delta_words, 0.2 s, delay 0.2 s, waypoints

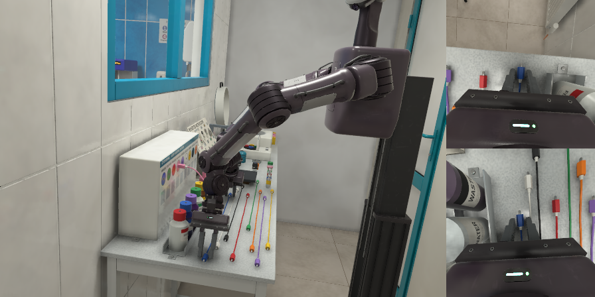R 74 538 1447, 7 91 41, 99 0 -16, 23. L -9 539 922, -7 90 -42, -99 0 16, 23. Base. Camera 555, 2 22 97, 100 -8 0

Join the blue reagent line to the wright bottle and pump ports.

R down 3 away 1 tipaway 0 close 23 L down 1 near 1 tipaway 0 close 23 B500499500
